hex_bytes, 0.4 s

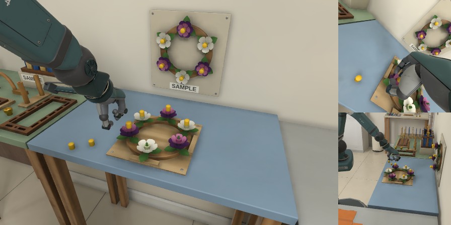R -145 336 482, 0 100 0, 33 0 94, 8, tips 17 30 107, 18 63 108, 6 43 74. Base. Camera 407, 1 52 85, 100 -2 0

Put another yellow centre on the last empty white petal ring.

B855FF98D8088075D9E83800800800800800800800800800800800800
